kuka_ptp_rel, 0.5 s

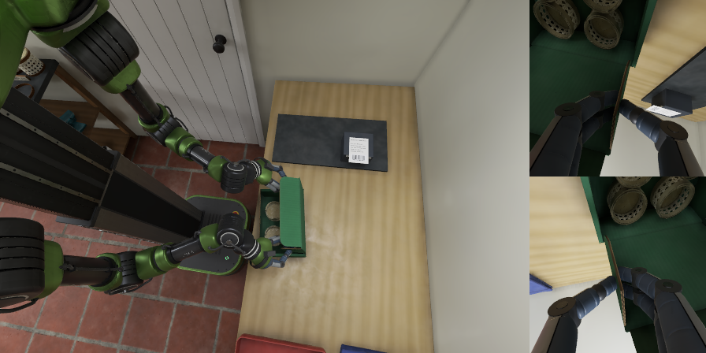R joints -27 -10 114 -43 -80 -55, 521 -92 996, 66 25 -71, -18 97 17, 0, tips 0 -8 143, 12 6 145, -12 7 146. L joints -29 -13 117 -49 -92 -42, 489 135 996, 70 -5 -71, -10 98 -17, 0, tips 0 8 144, 12 -5 145, -12 -6 146. Torso joints 752. Base. Camera 533 -165 1881, -13 33 -93, 99 15 -9

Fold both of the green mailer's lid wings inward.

R: PTP_REL {A1 -8.47, A2 -9.01, A3 -7.66, A4 -17.90, A5 10.96, A6 35.21}
L: PTP_REL {A1 -12.74, A2 -6.09, A3 -10.07, A4 -13.34, A5 3.73, A6 32.63}
